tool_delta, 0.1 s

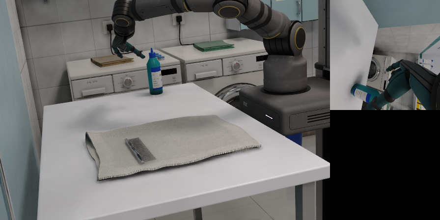R -136 211 1418, 42 75 51, -78 1 62, 61, tips 13 -11 103, 13 89 103, 5 36 62. Camera 374, -3 28 96, 99 10 0

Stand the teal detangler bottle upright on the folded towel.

R464520551506494508501t500500500i500500500m500500500
